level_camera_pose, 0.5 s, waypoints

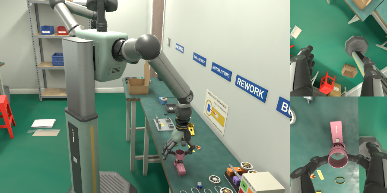R 195 664 967, 1 100 1, -100 2 -6, 42, tips 0 -32 129, 23 77 145, 0 27 131, -23 78 145. L -389 351 1910, 0 100 0, 71 0 -71, 126, tips 0 76 145, 23 -74 147, 0 -74 147, -23 -74 147. Base. Camera 727, 1 35 94, 100 -4 0
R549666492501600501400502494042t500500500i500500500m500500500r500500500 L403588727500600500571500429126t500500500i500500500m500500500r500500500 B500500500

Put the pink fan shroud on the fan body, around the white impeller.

R548668492498600501400498493027t500508497i500501500m500488496r500501499
